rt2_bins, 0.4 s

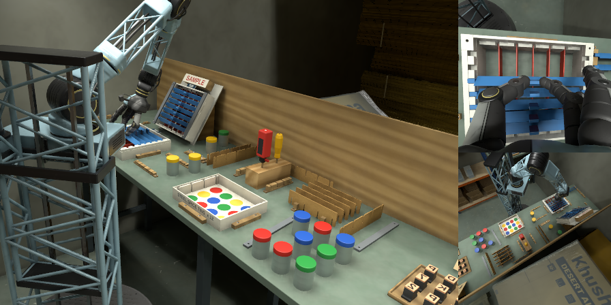R 572 26 85, -21 35 -91, 71 70 11, 17, tips 0 -21 176, 30 100 175, 0 19 178, -30 101 174. Base. Camera -1079 -597 672, 93 7 -37, 10 -99 6

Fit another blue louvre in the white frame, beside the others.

0 129 128 124 124 133 128 252 128 128 128 128 128 128 128 128 128 128 128 128 128 128 128
